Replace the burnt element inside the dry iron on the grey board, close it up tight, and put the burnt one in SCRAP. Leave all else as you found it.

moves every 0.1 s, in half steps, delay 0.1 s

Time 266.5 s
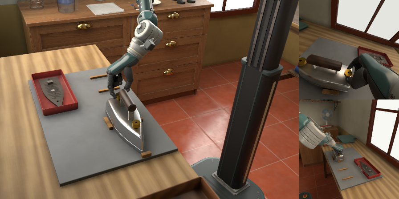C534 R485641470506595469402500483007t509534623i517565625m506545563r490543556l478542551e504565567

hold
Rt517537479
R501498504500506500500t517540477i508458475
R501498504500516500500t518541476i509457474
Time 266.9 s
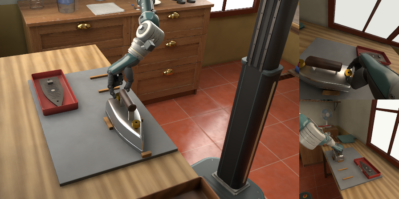C534 R485641470505595469401500484007t510534622i517565625m506545563r490543556l478542551e504565567

R502498506501524502500t518541475
R501498504501520502500t519542475e502508489
R501498504
hold
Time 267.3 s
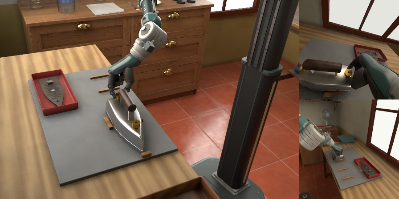C534 R485641470502595469400500494006t510534622i517566625m506545563r490543556l478542551e505567566

hold
R501498504501514502500
R501498504501524502500t520541475
R501498504500522500500
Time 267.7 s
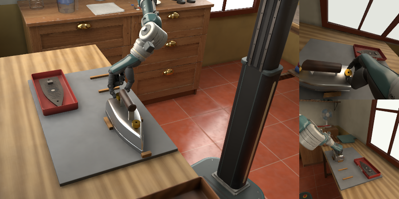C534 R485641470500595469400500499006t510534622i517566625m506545563r490543556l478542551e505568564

hold
hold
R501498504503516500500
R501498504503526500500
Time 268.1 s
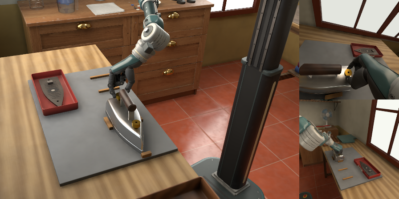C534 R485641470499595468400500505007t510534622i517565625m506545563r490543556l478542551e506570563

R501498504501522502500
hold
R501498504
hold
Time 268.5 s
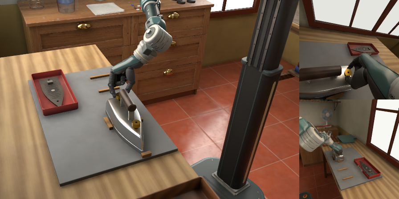C534 R485641470495595469401500515007t512534623i517565625m506545563r490543556l478542551e507572561

R501498504500502500500
R501498504500492500500
R499498506500480500500t518539477i508459477m500500499
R498498504502480499500t518533483i506464483
R500498503502486499500t513523491i503475491
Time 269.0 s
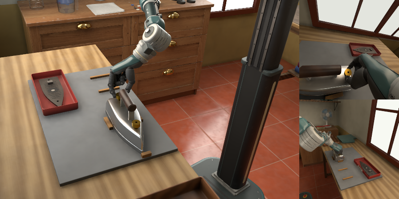C534 R485641471498595469400500504007t514533623i516565625m506545563r490543556l478542551e506569564

R501498502501494502500t503509498i500491498
Rt497501499i500501500m500500501
R503498500t498500499i500502500
Rt499500499i500502500
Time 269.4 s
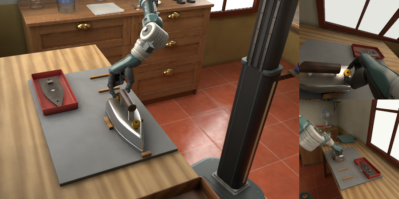C534 R484641471500595469400499500010t513531623i516567626m506545563r490543556l478542551e506568565

Rt500499500i500502500
Rt500494500i500505500m500499502r500499501l500499501
Rt501489501i499507500m500499505r500499502l500500503
Rt502492501i499504500m500498507r500498506l500499504
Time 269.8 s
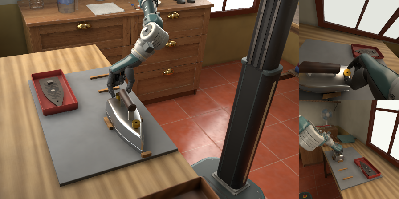C534 R484641471499595469400499500016t513527623i516571626m506545564r490543556l478541552e506568565

Ri499500500m500499507r500499504l501497504
R502498499500496500500m500500506r500499507l501498505
R502498499500484500500r500499505e488480511
R500498500500466500500r500499503
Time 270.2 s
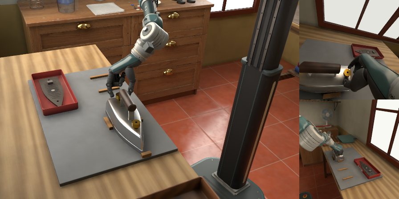C534 R484641471500595469400500498023t514521624i515573626m506543573r490541563l478539557e505567565

R497498500500438500500r500500502l500500502
R499498498500418500500r500500501
R497496500500426500500e466442518
R500496500500450500500
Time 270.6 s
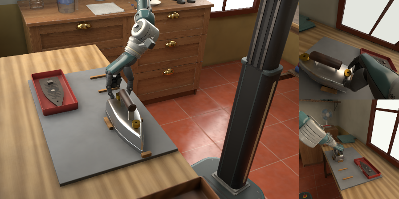C534 R484641471514595473411500455023t514521624i515573626m506544574r490540566l478539560e499557570

R502498499500474500500l501500500
hold
hold
hold
